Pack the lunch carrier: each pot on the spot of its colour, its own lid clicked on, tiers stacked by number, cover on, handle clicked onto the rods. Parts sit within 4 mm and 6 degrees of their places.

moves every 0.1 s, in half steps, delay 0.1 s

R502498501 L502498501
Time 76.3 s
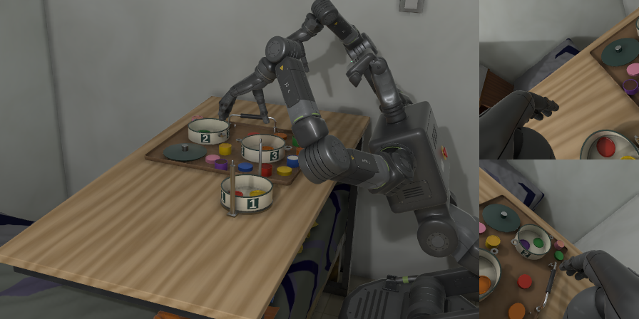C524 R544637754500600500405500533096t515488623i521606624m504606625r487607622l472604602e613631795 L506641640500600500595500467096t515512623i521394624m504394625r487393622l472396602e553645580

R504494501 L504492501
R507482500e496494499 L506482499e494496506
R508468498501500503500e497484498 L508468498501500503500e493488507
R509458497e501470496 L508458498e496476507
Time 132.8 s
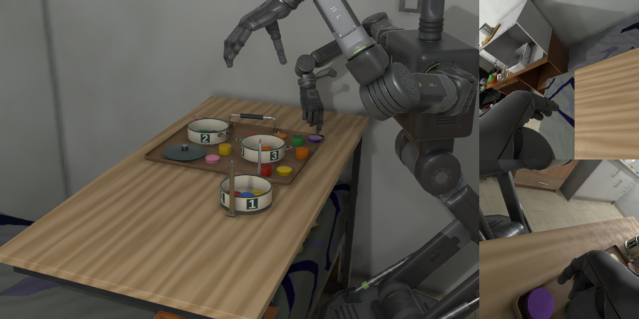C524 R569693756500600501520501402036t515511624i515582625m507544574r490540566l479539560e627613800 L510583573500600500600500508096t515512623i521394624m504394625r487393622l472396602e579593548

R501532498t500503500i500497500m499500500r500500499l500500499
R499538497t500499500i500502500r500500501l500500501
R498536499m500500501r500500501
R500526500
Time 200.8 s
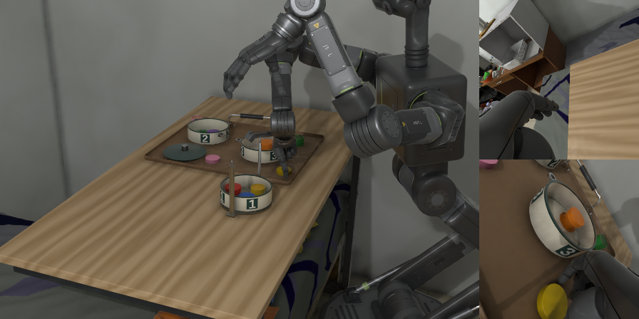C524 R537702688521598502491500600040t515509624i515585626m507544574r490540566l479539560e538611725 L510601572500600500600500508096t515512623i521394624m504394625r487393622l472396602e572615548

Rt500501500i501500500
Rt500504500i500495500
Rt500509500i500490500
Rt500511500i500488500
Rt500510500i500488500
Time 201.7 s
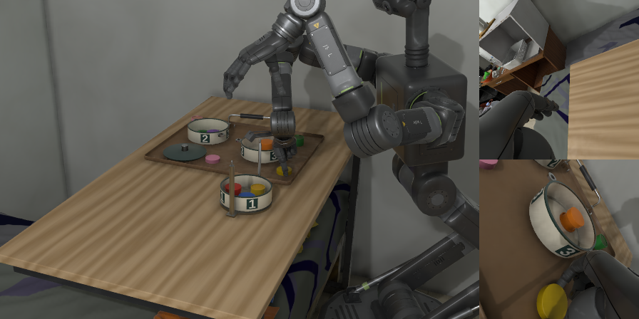C524 R537702688521598502491500600028t515516624i515575625m507544573r490541565l479539559e538611725 L510601572500600500600500508096t515512623i521394624m504394625r487393622l472396602e572615548

R500490500t502519497i502483497m500500497r500500497l501501497
R499474497m500500497r500500497l501500497
R495452489500498500500m500500497r500500497l500500498
R488430478500496500500t501518497m500500497r500500497l500500498
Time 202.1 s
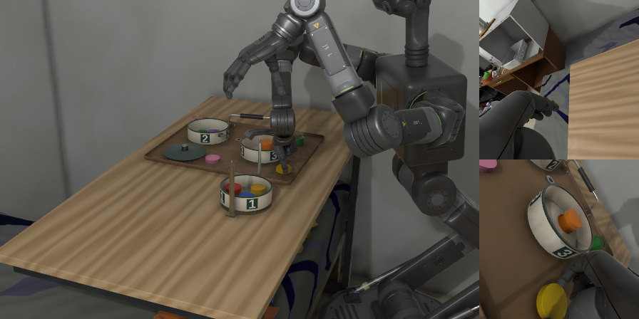C524 R537699688521598502491500600027t515517624i515575625m507544569r490540561l479540555e539610725 L510601572500600500600500508096t515512623i521394624m504394625r487393622l472396602e572615548

R483412467500490500500
R479404459500486500500m500500497r500501497l500501498
R478400454500482500500
R476402453500484500500e519450467
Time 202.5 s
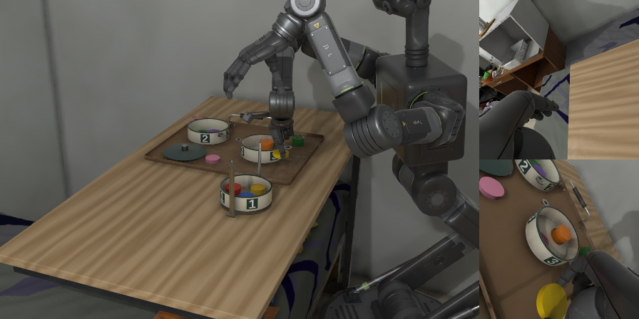C524 R534684682520598503485500599027t515517624i515575625m507544566r490541558l479540553e541602722 L510601572500600500600500508096t515512623i521394624m504394625r487393622l472396602e572615548

R474404449500484500500m500501498r500501499l500501499e529436452
R472408445500482500500e529444445
R468414436500480500500e524462442
R466426429500478500500r499501499e513490441
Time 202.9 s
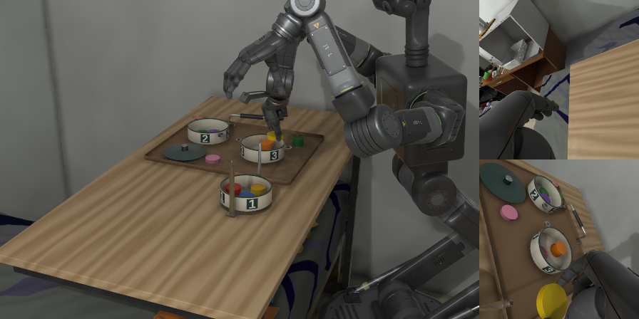C524 R527663670520598506472500596028t515517624i515575625m507545563r490542556l478541551e546590714 L510601572500600500600500508096t515512623i521394624m504394625r487393622l472396602e572615548

R461444421499476502500e499518437
R457468413499472502500e489546430
R457506416499474502500e486564428
R465550431500478500500e483578438
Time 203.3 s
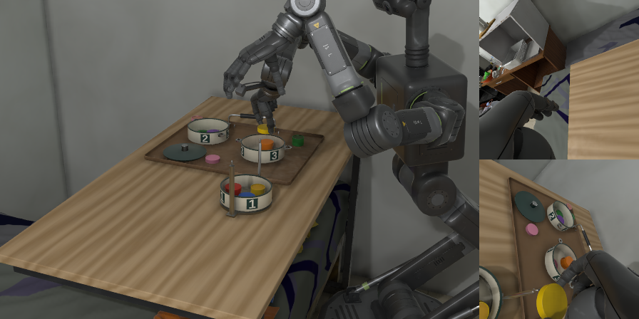C524 R520653655519598509458500591028t515517624i515575625m507545563r490542556l478541551e547592701 L510601572500600500600500508096t515512623i521394624m504394625r487393622l472396602e572615548

R477584456499486502500e479588459
R491602482e475592481
R499610497e476592496
R501606503e481590499
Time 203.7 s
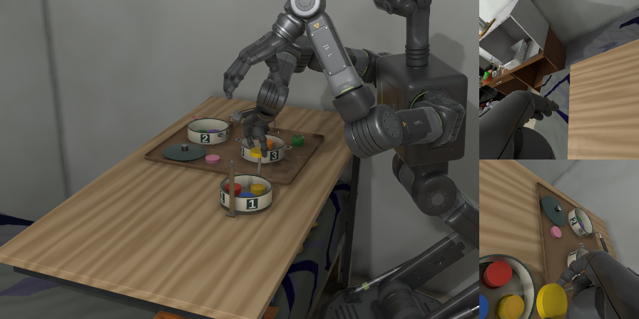C524 R515670645518598511448500586028t515517624i515575625m507545563r490543556l478541551e543609692 L510601572500600500600500508096t515512623i521394624m504394625r487393622l472396602e572615548

R502586501e488578499
R503562502
R503538502
hold
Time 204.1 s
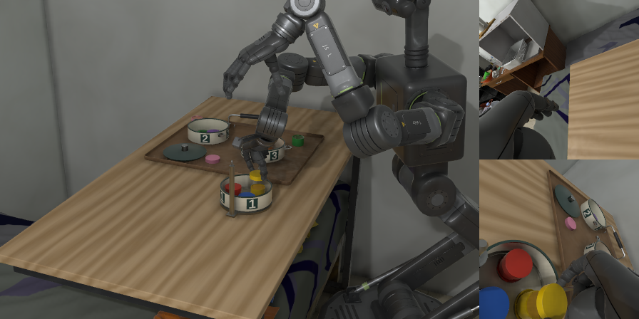C524 R515686645518598511449500586028t515517624i515575625m507545563r490543556l478541551e540624692 L510601572500600500600500508096t515512623i521394624m504394625r487393622l472396602e572615548

hold
hold
R502512501498500499500e500520500
R503524502e499536502
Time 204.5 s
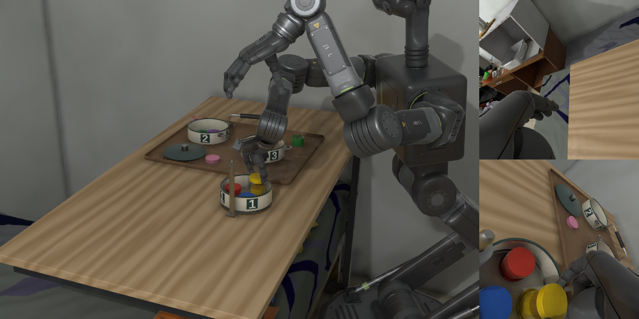C524 R515688645518598510449500586028t515517624i515575625m507545563r490543556l478541551e540625692 L510601572500600500600500508096t515512623i521394624m504394625r487393622l472396602e572615548

R502530504499500497500e500536500
R502526504
R502522501t502518497r500501500
R502518501
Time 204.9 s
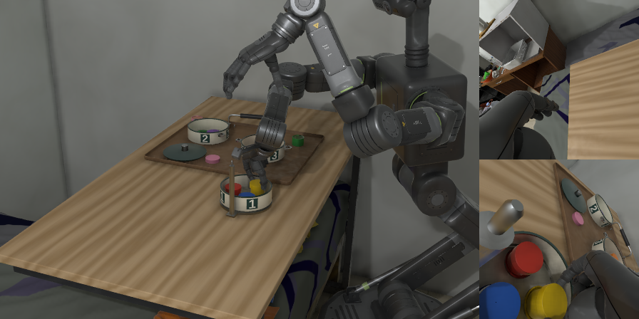C524 R515694645519598510449501586028t515517624i515575625m507545563r490543556l478541551e540631693 L510601572500600500600500508096t515512623i521394624m504394625r487393622l472396602e572615548

R502510501
hold
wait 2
R503498502t501509499i500491499
R503496502t501500500i500499500
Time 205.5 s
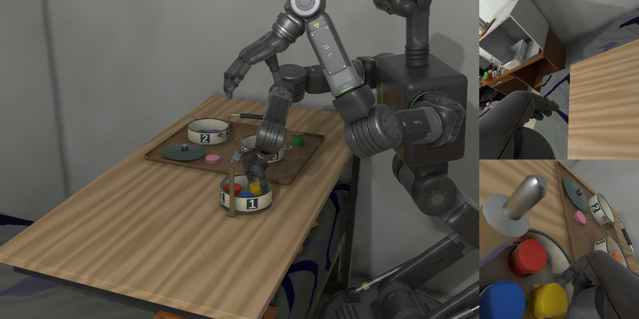C524 R515695645519598510449501586028t515517624i515575625m507545563r490543556l478541551e540632692 L510601572500600500600500508096t515512623i521394624m504394625r487393622l472396602e572615548

Rt500499500i500501500
R501496503t500499500i501501500
R501488503t500498500i501502500
R501480503t500497500i500502500
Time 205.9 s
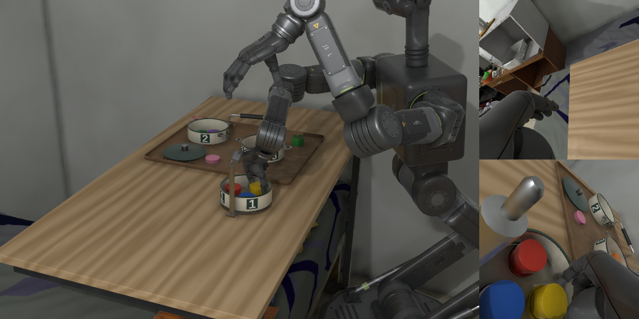C524 R515695645519598510449501586031t515515624i515577626m507545563r490543556l478541551e540632692 L510601572500600500600500508096t515512623i521394624m504394625r487393622l472396602e572615548

R503476502t500496500i500503500
R503476502t500498500i500503500m500499504r500498503l500499501
R502482501m500498507r500499503l501497503
Rt500501500m500498508r500498506l501498505
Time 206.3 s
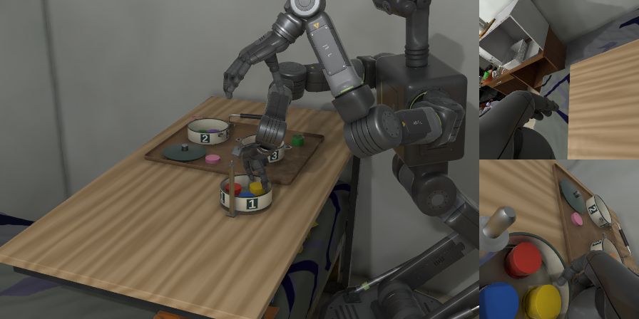C524 R515691645519598510449501586036t515511624i516580626m507545564r490543557l478541552e540630693 L510601572500600500600500508096t515512623i521394624m504394625r487393622l472396602e572615548

Rm500500506r500500504
Rm500501504r500500502l500500503
Rr500500502
Rt500506500i500495500m500500502r500499504l500500503
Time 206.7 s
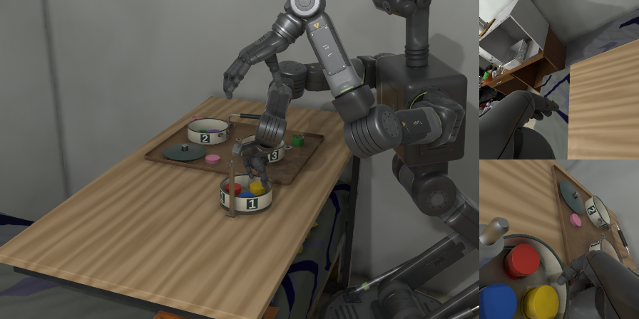C524 R515690645519598510449501586035t515512624i516581626m507543572r490541562l479539556e540630693 L510601572500600500600500508096t515512623i521394624m504394625r487393622l472396602e572615548

R501502503t500511500i500489500
Rt500512500i500488500
R501502503t500511500i500488500
Rt500510500i500487500
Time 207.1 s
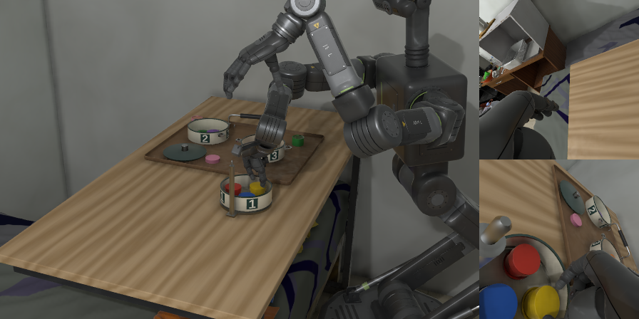C524 R515691645519598510448501586020t515522624i516571626m507544574r490540566l478539559e540630693 L510601572500600500600500508096t515512623i521394624m504394625r487393622l472396602e572615548

Rt500510500i500491500
Rt500509500i501493500
R502500501t500503499i501494498
Rt500501500i500498500
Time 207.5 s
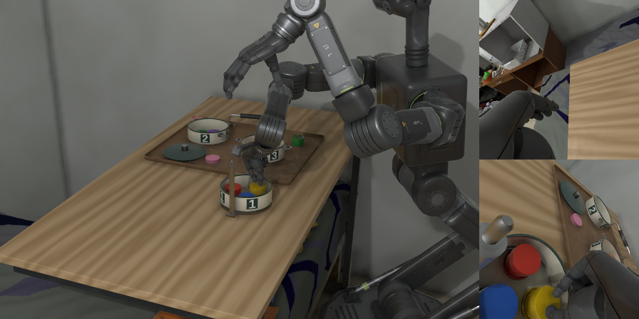C524 R515691645519598510449501586004t515533625i516559626m507544574r490540566l478539560e540630693 L510601572500600500600500508096t515512623i521394624m504394625r487393622l472396602e572615548

Rt500501500
R503502502
R503508502
R502514504
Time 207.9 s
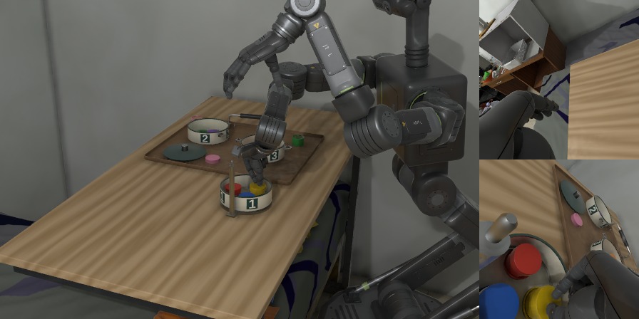C524 R515692645519598510449501586000t515536624i516557626m507544574r490540566l478539560e540631693 L510601572500600500600500508096t515512623i521394624m504394625r487393622l472396602e572615548

R502520501
R502526501i500501500
R502534501t500501500
R503536502i500502500
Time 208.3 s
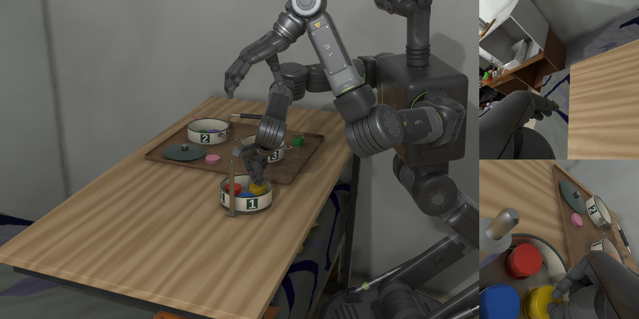C524 R515692645518598510449500586000t515536624i516556626m507544574r490540566l478539560e540631692 L511601573500600500600500508096t515512623i521394624m504394625r487393622l472396602e572615548

Rt500501500
Rt500501500
hold
Rt500504499i500498499
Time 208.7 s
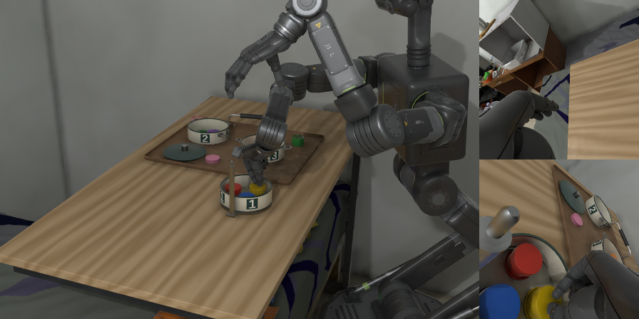C524 R515692645518598510449500586000t515537624i516557625m507544574r490540566l478539560e540632692 L511601573500600500600500508096t515512623i521394624m504394625r487393622l472396602e572615548

R503532502t501506499i501496499m500500499r500500499l501500499
R503514502t501499500i500502500
R502494504t500485501i499515501
R502476504t500476500i499524500m500500501r500500501l500500501e499478502
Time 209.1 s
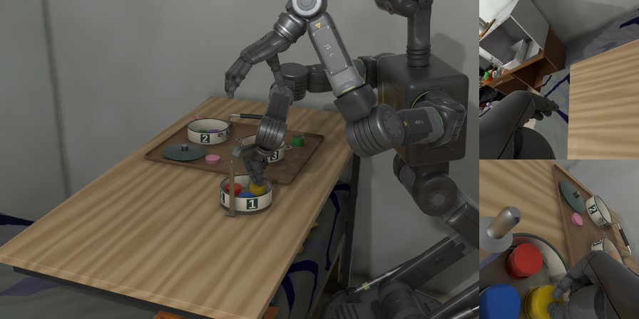C524 R515692645518598510449501586000t515537624i516557625m507544574r490540565l479539559e540632692 L511601572500600500600500508096t515512623i521394624m504394625r487393622l472396602e572615548

R502454504t500475500i499524501e500460500
R506426502t501487500i500512500e504436498
R505404503i500503500e508420498
R499390509e513408502
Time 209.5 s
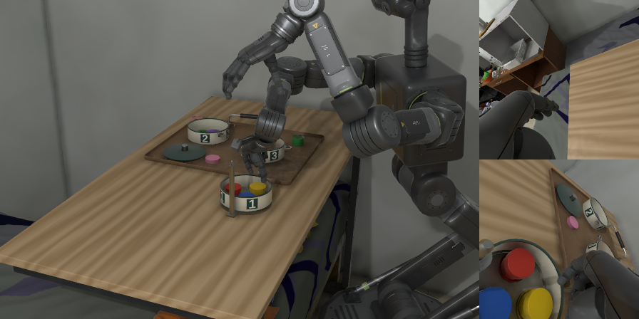C524 R515685645519598510449501586036t515512625i515582626m507544575r490540566l479539560e540624693 L510601572500600500600500508096t515512623i521394624m504394625r487393622l472396602e572615548

R494392520e516408508
R486404546499498502500e509420540
R477424574498496503500e503436567
R470452595498492503500e502444583
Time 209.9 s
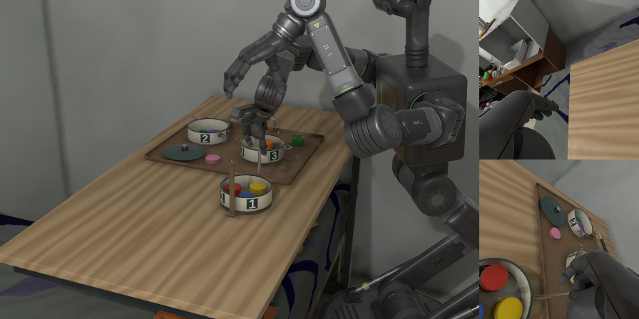C524 R513664649518598510448501585036t515511625i515582625m507544575r490540566l479539560e542606697 L510601572500600500600500508096t515512623i521394624m504394625r487393622l472396602e572615548

R465474606498490503500e513436588
R464488611498492503500e513454593
R464494611498492503500e510474593
R464496608498492503500
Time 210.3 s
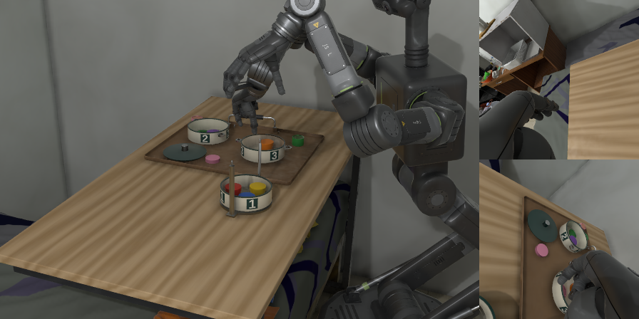C524 R506657669515598509443501582036t516511625i515582625m507544575r490540566l479539560e544595715 L510601573500600500600500508096t515512623i521394624m504394625r487393622l472396602e572615548

R464496611498492503500
R463498613498492503500
R464500611498492503500e520504588
R464502611498492503500e524506583
